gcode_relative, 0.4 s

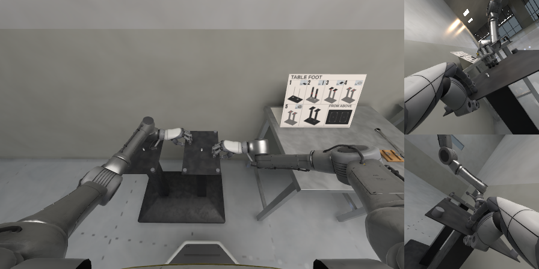R 591 -76 717, 7 58 -81, 13 80 58, 17, tips 14 25 134, 24 58 135, 6 60 133, -11 55 130. L 681 84 715, 8 -57 -82, -14 81 -57, 18, tips 15 -27 134, 25 -61 134, 7 -62 133, -11 -60 131. Base. Head 0 48. Camera 137 -1 1403, 67 0 -75, 0 -100 0

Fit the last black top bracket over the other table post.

T1 G91 G1 X0.2 Y0.0 Z-0.8 A0.0 B0.0 C0.0 S15.6
T1 M100 (thumb) 1.0 -22.3 5.1
T1 M100 (index) 0.1 2.0 0.3
T1 M100 (middle) 0.2 2.5 0.2
T2 G91 G1 X0.1 Y0.1 Z-1.0 A0.0 B0.0 C0.0 S16.4
T2 M100 (thumb) 2.1 21.3 5.9
T2 M100 (index) 0.2 -2.5 0.4
T2 M100 (middle) 0.1 -2.0 -0.6
